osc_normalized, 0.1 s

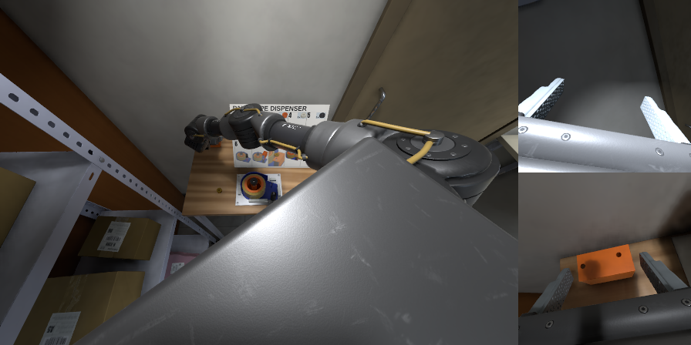R 734 -187 65, 57 -40 -72, -57 -82 0, 95. L 426 -267 1018, 45 -89 -2, -72 -35 -60, 110. Base. Head -36 60. Camera 105 -39 748, 41 -29 -87, -59 -81 0

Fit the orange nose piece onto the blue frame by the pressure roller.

[0.000, 0.000, 0.000, 0.000, 0.000, 0.000, 0.00, 0.000, 0.000, 0.000, 0.000, 0.000, 0.000, -1.00, 0.000, 0.000, 0.000, 0.000, 0.000]
